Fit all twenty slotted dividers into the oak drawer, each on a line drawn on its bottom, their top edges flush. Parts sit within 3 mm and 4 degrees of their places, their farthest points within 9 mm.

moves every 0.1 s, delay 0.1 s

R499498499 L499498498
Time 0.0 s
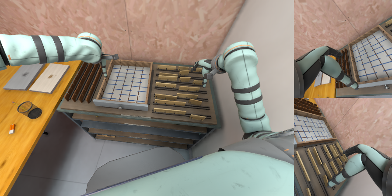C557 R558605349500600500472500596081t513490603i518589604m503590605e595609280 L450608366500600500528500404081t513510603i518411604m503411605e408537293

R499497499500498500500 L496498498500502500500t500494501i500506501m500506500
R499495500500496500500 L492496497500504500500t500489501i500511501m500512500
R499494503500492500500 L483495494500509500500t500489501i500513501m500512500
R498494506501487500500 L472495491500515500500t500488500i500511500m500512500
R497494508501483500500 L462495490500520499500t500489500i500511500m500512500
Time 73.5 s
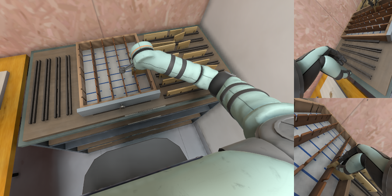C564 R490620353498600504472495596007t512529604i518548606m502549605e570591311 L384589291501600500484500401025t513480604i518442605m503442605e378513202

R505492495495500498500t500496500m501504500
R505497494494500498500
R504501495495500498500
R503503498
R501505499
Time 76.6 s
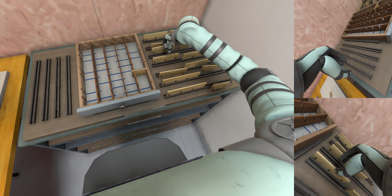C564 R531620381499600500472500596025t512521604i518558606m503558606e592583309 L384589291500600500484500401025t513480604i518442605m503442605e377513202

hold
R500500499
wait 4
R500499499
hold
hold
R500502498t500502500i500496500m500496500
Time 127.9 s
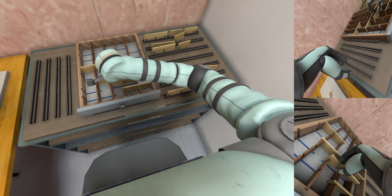C564 R469617333501600495472505596017t512525604i518554605m503554605e549588315 L384589291501600500484500401025t513480604i518442605m503442605e378513202

R503501498
hold
R503502499
hold
R502502500
R501502500
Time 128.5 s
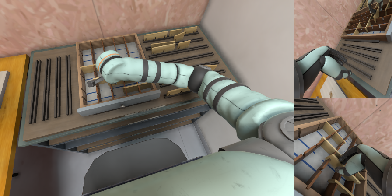C564 R470617333501600496472504596017t512525604i518554605m503554605e550588315 L384589291501600500484500401025t513480604i518442605m503442605e378513202

R500502499
hold
R501502498i500502501
hold
R502502499i500503501
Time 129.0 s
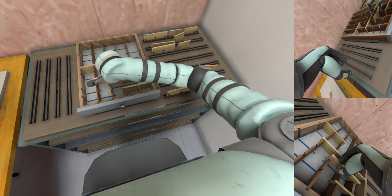C564 R469618333501600496472504596017t512525604i518553605m503554605e549588314 L384589291500600500484500401025t513480604i518442605m503442605e378513202

hold
hold
hold
R504498500i500501500
R507498501i500499500
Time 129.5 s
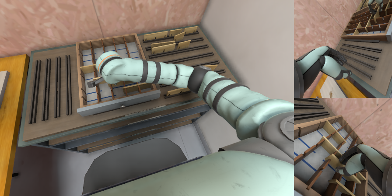C564 R470618333501600495472505596018t512525604i518555606m503554605e550589314 L384589291501600500484500401025t513480604i518442605m503442605e378513202

R515498504
R522498506
R517500504
R507503501
R502505500
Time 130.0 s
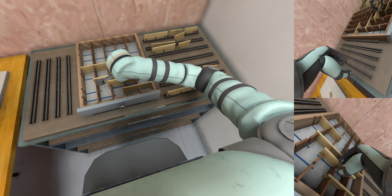C564 R477618335501600495472505596017t512525604i518554606m503554605e557589314 L384589291500600500484500401025t513480604i518442605m503442605e378513202

R501506499
R501506499
R501505499
R501503499
R501502499
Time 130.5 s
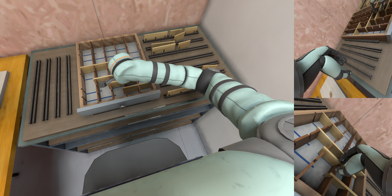C564 R477622335501600495472505596017t512525604i518554606m503554605e558590314 L384589291501600500484500401025t513480604i518442605m503442605e378513202

hold
hold
hold
R502491500t500496500i500504500m500504500
R505483500
